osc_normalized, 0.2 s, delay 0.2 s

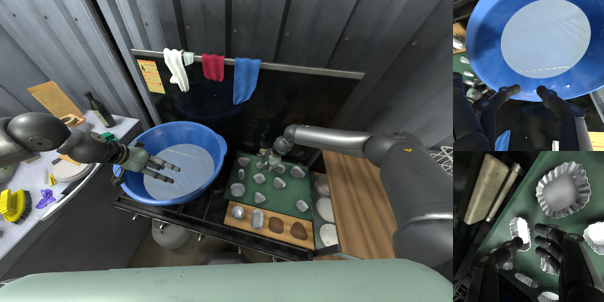R 628 -248 751, 21 11 -97, -86 -44 -24, 19, tips 0 -19 144, 23 19 146, 0 18 146, -23 18 146. L 475 253 1006, 41 -28 -87, 57 82 1, 27, tips 0 23 145, 23 -102 129, 0 -21 146, -23 -103 129. Base. Head -2 50. Camera 132 -2 1478, 64 -2 -77, -3 -100 0

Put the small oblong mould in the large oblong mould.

[0.010, 0.006, -0.057, 0.000, 0.000, 0.000, 0.78, 0.000, 0.039, -0.012, 0.000, -0.010, -0.006, 0.000, -0.015, -0.010, 0.000, -0.015, -0.010, 0.000, 0.000, 0.000, 0.000, 0.000, 0.000, 0.57, 0.000, 0.000, 0.000, 0.000, 0.000, 0.000, 0.000, 0.000, 0.000, 0.000, 0.000, 0.000, 0.000, 0.000, 0.000, 0.000, 0.000]
